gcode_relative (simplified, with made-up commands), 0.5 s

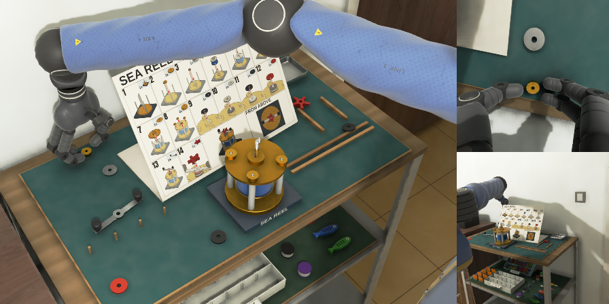R 992 148 21, 0 0 -100, -5 100 0, 32, tips 0 -28 158, 15 26 160, -15 26 160. Base. Camera 54 594 1039, 49 -49 -72, -70 -72 1

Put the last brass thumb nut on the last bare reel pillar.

G91 G1 X-0.2 Y0.6 Z-11.1 A0.0 B0.0 C0.0 S32.1
